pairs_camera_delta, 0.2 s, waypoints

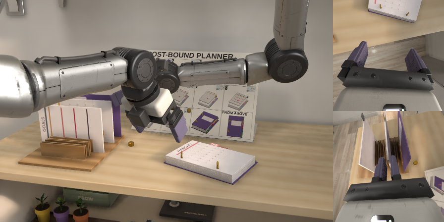R -149 -37 1054, -88 34 33, 24 -29 93, 13. L -13 37 760, 31 68 66, 82 16 -55, 94. Base. Camera 1184, -1 -96 -29

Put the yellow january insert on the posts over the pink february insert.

R: position x=-20 y=+14 z=+10 | L: position x=-1 y=+0 z=+0 | base forward=+0 left=+0 turn_left=+0.0
